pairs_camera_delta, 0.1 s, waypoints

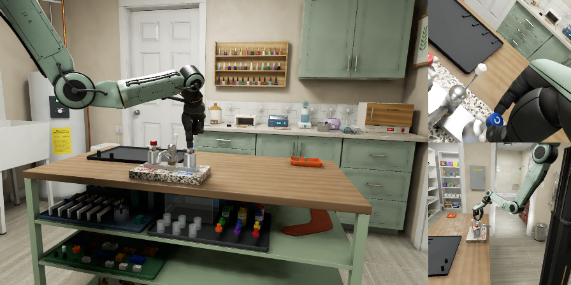R -92 -3 1060, -3 99 17, 7 -17 98, 8, tips 19 37 148, 21 76 150, 8 53 77, -13 49 69. Base. Camera 1143, 2 -99 -17

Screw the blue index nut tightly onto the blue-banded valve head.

position x=-1 y=+0 z=+0 rotation rx=+0.0 ry=+18.3 rz=+2.9 grip=-8 thumb thumb_x=+2 thumb_y=+13 thumb_z=-3 index index_x=+2 index_y=-12 index_z=-3 middle middle_x=+0 middle_y=+1 middle_z=-1 ring ring_x=+0 ring_y=+2 ring_z=-1 | base forward=+0 left=+0 turn_left=-0.1
